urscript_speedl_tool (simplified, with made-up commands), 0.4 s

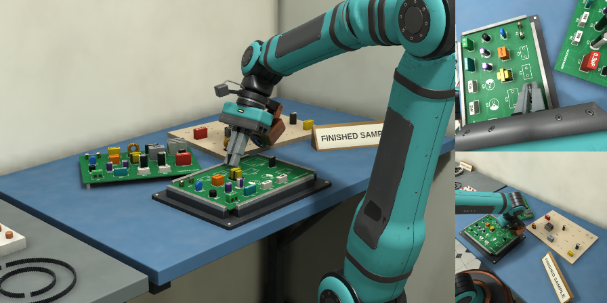R 2 554 1546, -33 88 -35, -72 1 70, 5. Base. Camera 601, 0 33 95, 100 1 0

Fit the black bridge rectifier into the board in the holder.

speedl(in_tool([-0.001, 0.000, 0.002, 0.00, 0.00, 0.00]), a=5)
rq_move(255)
set_base([0.000, 0.000, 0.000])
